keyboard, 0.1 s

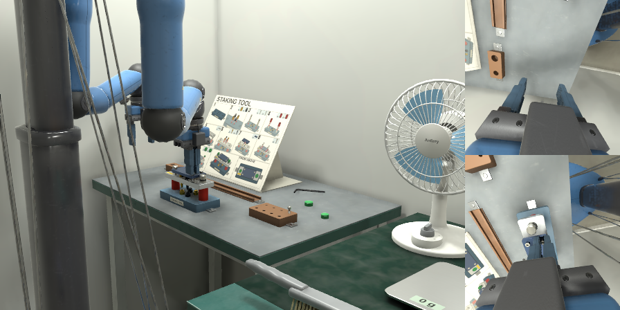R -118 397 1526, 0 100 0, -79 0 -61, 9. L -311 369 1812, 0 100 0, -77 0 -64, 63. Base. Camera 511, 0 23 97, 100 0 0

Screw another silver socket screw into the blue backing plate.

R> e11 x9
